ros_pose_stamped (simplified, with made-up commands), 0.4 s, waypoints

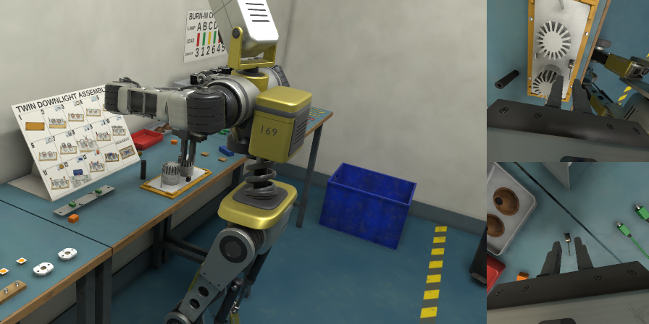R 487 -586 61, 13 -9 -99, -60 -80 0, 24. L 273 -119 104, 0 0 -100, -100 3 0, 17. Base. Camera -421 1150 713, 33 -86 -38, -90 -41 13
right_pose: {position: {x: 0.4872, y: -0.5861, z: 0.0610}, orientation: {x: 0.946, y: -0.314, z: 0.075, w: 0.024}}
right_gripper: {position: 0.0242}
left_pose: {position: {x: 0.2731, y: -0.1188, z: 0.1041}, orientation: {x: -0.697, y: 0.717, z: -0.001, w: 0.002}}
left_gripper: {position: 0.0173}
base: {forward: 0.0000, left: 0.0000, turn_left: 0.000}

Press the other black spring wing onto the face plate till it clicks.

right_pose: {position: {x: 0.4879, y: -0.5852, z: 0.0232}, orientation: {x: 0.946, y: -0.314, z: 0.076, w: 0.025}}
left_pose: {position: {x: 0.3153, y: -0.0248, z: 0.1274}, orientation: {x: -0.697, y: 0.717, z: 0.001, w: 0.003}}
base: {forward: -0.0001, left: 0.0001, turn_left: 0.000}
